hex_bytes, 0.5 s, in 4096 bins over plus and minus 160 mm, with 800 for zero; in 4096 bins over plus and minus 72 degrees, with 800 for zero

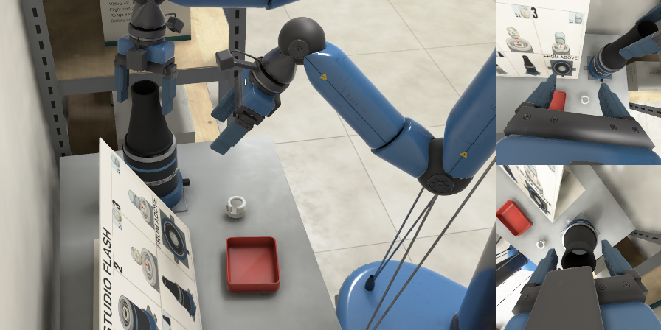R -172 774 1039, -7 98 -20, -93 0 36, 86. L -23 745 921, -57 82 -1, -3 0 100, 80. Camera 1029, 2 67 74, 100 -3 0

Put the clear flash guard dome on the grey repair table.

8028057FF8008008007BD800800800800800800262
